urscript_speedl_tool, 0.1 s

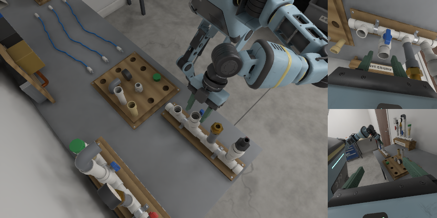R -219 489 871, 43 18 -88, -90 1 -44, 110. L 77 624 296, -32 90 -31, 69 0 -72, 52. Base. Camera 1637, -4 89 45, 100 5 0

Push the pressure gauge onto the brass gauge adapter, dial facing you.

speedl(in_tool([0.000, 0.000, 0.000, 0.00, 0.00, 0.00]), a=5) # right
rq_move(0) # right
speedl(in_tool([-0.023, -0.211, -0.050, 0.00, 0.00, 0.00]), a=5) # left
rq_move(135) # left
set_base([0.000, 0.000, 0.00])
